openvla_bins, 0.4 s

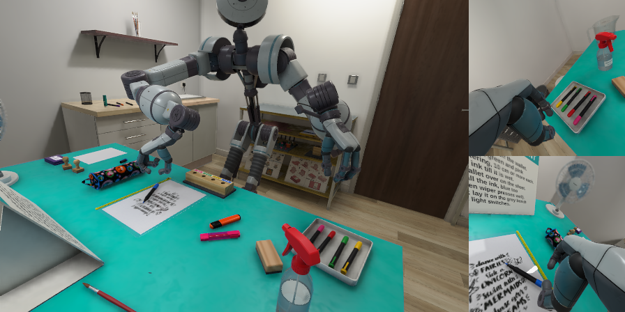R -307 69 905, -6 94 35, -100 -8 4, 14, tips 24 33 134, 26 82 135, 9 54 93. L 314 55 732, -6 94 35, -52 -33 79, 21, tips 22 -36 153, 34 -77 155, 9 -79 155. Base. Camera 466, 6 -94 -34

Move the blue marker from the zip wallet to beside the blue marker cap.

122 154 132 127 145 136 27 128 129 127 128 128 128 127 128 128 147 133 118 131 87 112 24 128 123 127 128 128 128 128 129 128 128 128 128
